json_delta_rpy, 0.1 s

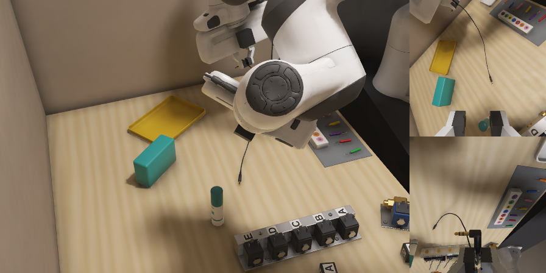R 542 -240 172, -25 29 -92, -93 -33 14, 6. L 592 83 263, -8 -71 -70, -80 46 -39, 24. Camera 755 784 818, -8 -76 -64, -99 13 -4

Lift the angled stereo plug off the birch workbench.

{"right": {"position": {"x": 2.8, "y": 7.7, "z": 10.7}, "rotation": {"roll": 3.0, "pitch": 0.0, "yaw": 3.1}, "grip": 0.00}, "left": {"position": {"x": -0.1, "y": -9.2, "z": -2.7}, "rotation": {"roll": -1.5, "pitch": -0.2, "yaw": -2.3}}}
